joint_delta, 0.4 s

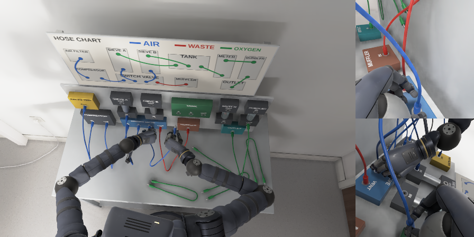R joints 23 58 -47 133 -8 -41 -15, 526 -182 251, 93 -24 -28, 26 97 0, 2, tips 15 33 124, 16 55 125, 7 45 63, -10 43 56, -22 42 51. L joints 58 20 -82 83 46 -33 -56, 614 -53 97, 78 -6 -63, 25 95 21, 15, tips 15 -25 125, 15 -69 125, 7 -43 74, -10 -41 65, -22 -40 59. Torso joints 815. Base. Camera 54 -120 1442, 41 -7 -91, -18 -98 -1

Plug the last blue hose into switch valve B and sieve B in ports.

R500500500500501500500498t503529488i506470483m500500500r500499500l501500501 L510489495473524511480501t500500500i500500500m500500500r500500500l501501501 B500500500
